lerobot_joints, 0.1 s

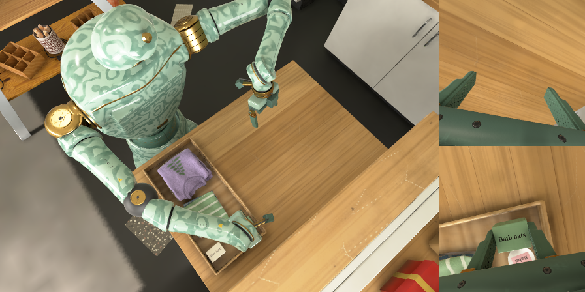R joints 102 3 -94 37 -103 89 -78, 694 -42 62, 3 26 -97, 99 -12 0, 49. L joints 137 66 -115 133 -122 95 -138, 462 278 159, 26 2 -97, -9 100 0, 110. Torso joints 180. Base. Camera 663 -146 1011, -25 24 -94, 70 72 -1
{"right_j1.pos": 102.2, "right_j2.pos": 3.3, "right_j3.pos": -93.8, "right_j4.pos": 36.8, "right_j5.pos": -103.3, "right_j6.pos": 89.0, "right_j7.pos": -77.9, "right_grip.pos": 45, "left_j1.pos": 137.4, "left_j2.pos": 66.5, "left_j3.pos": -115.4, "left_j4.pos": 133.3, "left_j5.pos": -121.7, "left_j6.pos": 94.8, "left_j7.pos": -137.8, "left_grip.pos": 100, "t1.pos": 180.3, "forward.pos": 0.0, "left.pos": 0.0, "turn_left.pos": 0.0}

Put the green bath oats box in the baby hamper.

{"right_j1.pos": 101.5, "right_j2.pos": 3.2, "right_j3.pos": -93.8, "right_j4.pos": 36.8, "right_j5.pos": -103.5, "right_j6.pos": 87.8, "right_j7.pos": -78.0, "right_grip.pos": 40, "left_j1.pos": 137.4, "left_j2.pos": 66.5, "left_j3.pos": -115.4, "left_j4.pos": 133.2, "left_j5.pos": -121.7, "left_j6.pos": 94.8, "left_j7.pos": -137.8, "left_grip.pos": 100, "t1.pos": 180.4, "forward.pos": 0.0, "left.pos": 0.0, "turn_left.pos": 0.0}
